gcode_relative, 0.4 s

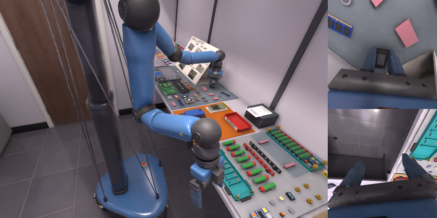R 241 -532 88, 12 -23 -97, 89 46 0, 94. L 638 247 23, 1 0 -100, -76 65 0, 31. Base. Camera 33 -763 602, 18 79 -59, 98 -21 3

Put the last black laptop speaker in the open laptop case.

T2 G91 G1 X-26.1 Y-8.9 Z23.7 A-0.4 B0.2 C-1.7 S29.3
